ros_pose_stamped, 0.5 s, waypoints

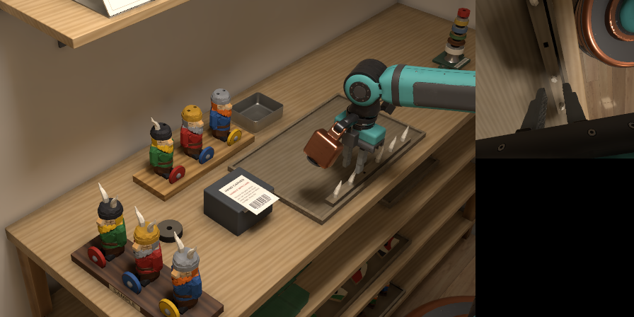R 461 128 81, 0 0 -100, -100 -9 0, 25. Base. Camera -241 1190 1043, 57 -55 -61, -68 -73 3
pose: {position: {x: 0.4614, y: 0.1277, z: 0.0808}, orientation: {x: -0.739, y: 0.674, z: 0.000, w: 0.000}}
gripper: {position: 0.0247}
base: {forward: 0.0000, left: 0.0000, turn_left: 0.000}

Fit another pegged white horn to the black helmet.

pose: {position: {x: 0.4614, y: 0.1300, z: 0.0349}, orientation: {x: -0.741, y: 0.671, z: 0.001, w: -0.001}}
base: {forward: -0.0001, left: -0.0002, turn_left: 0.000}
